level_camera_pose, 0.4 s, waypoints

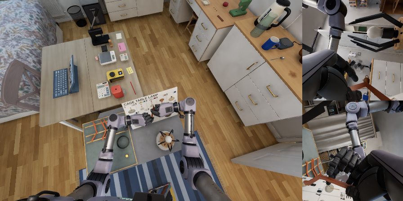R 17 725 211, -71 63 32, -68 -47 -57, 0, tips 15 39 124, 21 53 125, 5 53 125, -12 43 56, -28 40 51. L -3 765 180, 71 46 54, -70 52 48, 9, tips 15 -29 125, 22 -63 126, 5 -43 74, -11 -40 66, -27 -38 60. Base. Head 5 69. Camera 1006, 0 93 36, 100 0 0
R504681303429563532432453443000t500500500i500500500m500500500r500500500l500500500 L499691295571546554430552548009t500500500i500500500m500500500r500500500l500500500 B500500500 E500500

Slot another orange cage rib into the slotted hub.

R507681302431564533432456441000t504526488i499485494m500488494 L485690288562558553422553533006t500498500i500501500l500500501
